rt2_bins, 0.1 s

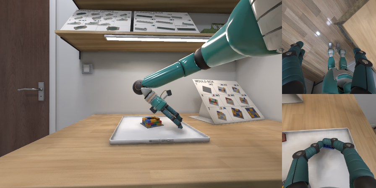R 324 -472 40, -65 -37 -66, -62 76 19, 12, tips 0 -23 146, 12 -8 138, -12 22 147. L 470 156 219, 0 0 -100, 0 -100 0, 126, tips 0 75 145, 12 -74 147, -12 -74 147. Base. Head -46 0. Camera 158 -65 163, 70 -72 0, -72 -70 0

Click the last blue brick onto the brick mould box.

0 128 128 129 132 123 128 255 128 128 128 128 128 128 128 128 128 128 128 128 128 128 128 0 128 128 128 128 128 128 128 128 128 128 128 128 128 128
